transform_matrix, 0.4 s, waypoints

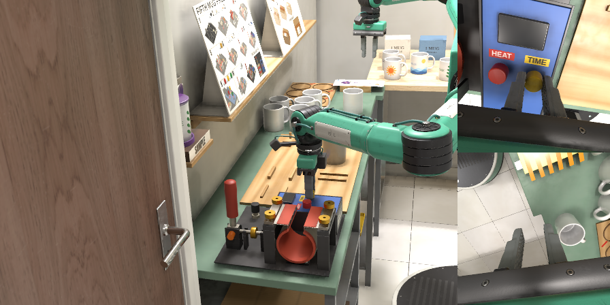R 454 -329 285, 0 -1 -100, 100 -8 0, 28. L 469 445 96, -1 0 -100, 9 -100 0, 23. Base. Camera 69 1851 849, 38 -84 -39, -92 -38 -7
right matrix: 0.084 0.996 0.002 0.454 0.996 -0.084 -0.007 -0.329 -0.007 0.002 -1.000 0.285; gripper: 0.028
left matrix: 0.996 0.092 -0.007 0.469 0.092 -0.996 0.001 0.445 -0.006 -0.002 -1.000 0.096; gripper: 0.023
base: 0.000 0.000 0.000

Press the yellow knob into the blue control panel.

left matrix: 0.996 0.092 -0.006 0.468 0.092 -0.996 0.001 0.445 -0.006 -0.002 -1.000 0.087; gripper: 0.000
